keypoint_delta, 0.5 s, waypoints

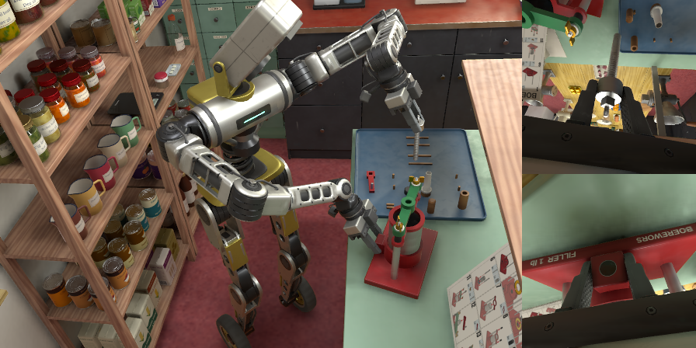R 210 1113 940, 52 82 -25, 44 0 90, 39. L 320 801 1069, 45 87 -20, 41 0 91, 30. Base. Camera 2031, -7 65 75, 99 11 0

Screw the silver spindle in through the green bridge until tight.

R500500500505500510495500489 L452450436494500474491500497 B500500500
